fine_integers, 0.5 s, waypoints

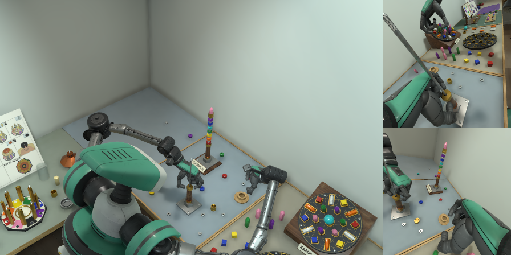R 585 -194 966, -22 22 -95, 70 71 0, 24, tips 17 20 106, 17 74 108, 6 44 74, -10 40 66, -21 40 59. L 457 5 870, -22 -22 -95, -73 68 1, 21, tips 17 -22 106, 17 -72 108, 6 -44 74, -10 -40 65, -21 -39 59. Base. Camera -414 -885 2257, 54 55 -64, 74 -68 4
58508,-19420,96625,-10723,-26291,-1804,2434,1652,1976,10647,1680,7436,10793,575,4382,7411,-952,3998,6591,-2098,3951,5940,45667,451,86966,11368,-26020,1705,2092,1714,-2180,10640,1659,-7191,10782,639,-4353,7372,-1017,-3999,6549,-2148,-3928,5888,0,0,0

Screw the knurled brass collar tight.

58513,-19435,96616,-10725,-26296,-1799,2464,1661,1916,10656,1683,7443,10789,572,4384,7422,-954,4003,6591,-2080,3950,5954,46029,374,86680,22502,-18478,3385,1341,1714,-2680,10640,1759,-6691,10782,640,-4358,7300,-1035,-3998,6569,-2126,-3921,5847,-21,0,0
